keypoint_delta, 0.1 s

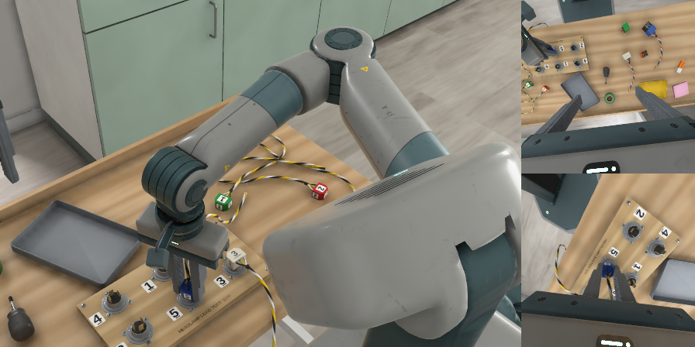R -72 770 557, 3 100 6, -92 1 39, 25. L -356 529 513, 0 100 0, -73 0 -68, 128. Camera 816, 4 67 74, 100 -6 0

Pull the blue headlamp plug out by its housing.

R506491510478500486500500478 L501500500500500499500500500
